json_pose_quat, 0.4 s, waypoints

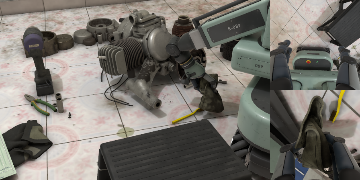R -22 -415 97, -23 57 -79, -22 -82 -53, 13, tips 0 -20 144, 12 10 145, -12 9 144. L 529 -7 525, 0 0 -100, 0 -100 0, 126, tips 0 75 145, 12 -74 147, -12 -74 147. Camera 1155 -11 895, -70 -46 -54, -53 85 -3
{"right": {"position": [-0.022, -0.415, 0.097], "rotation": [0.290, -0.943, 0.070, 0.145], "gripper": 0.013, "thumb": [0.000, -0.020, 0.144], "index": [0.012, 0.010, 0.145], "middle": [-0.012, 0.009, 0.144]}, "left": {"position": [0.529, -0.007, 0.525], "rotation": [0.000, -1.000, 0.000, -0.002], "gripper": 0.126, "thumb": [0.000, 0.075, 0.145], "index": [0.012, -0.074, 0.147], "middle": [-0.012, -0.074, 0.147]}}

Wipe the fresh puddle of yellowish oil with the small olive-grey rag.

{"right": {"position": [-0.025, -0.406, 0.089], "rotation": [0.295, -0.940, 0.079, 0.153], "gripper": 0.000, "thumb": [0.000, 0.004, 0.132], "index": [0.012, -0.009, 0.137], "middle": [-0.012, -0.006, 0.137]}}
